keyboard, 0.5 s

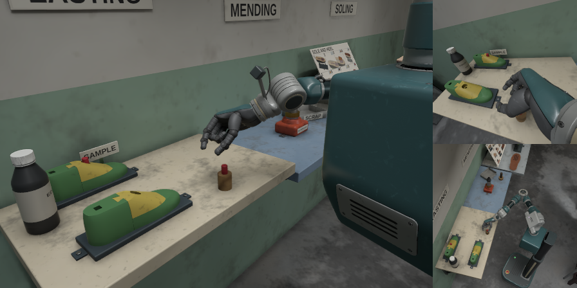R -22 286 683, -53 67 -52, -70 0 72, 20, tips 15 22 124, 16 71 126, 6 44 74, -10 40 66, -21 39 60. Base. Camera 413, -1 38 93, 100 4 0

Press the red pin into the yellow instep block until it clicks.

> d42 f26 w31 k4 e1 j4 x1 index -1 4 1
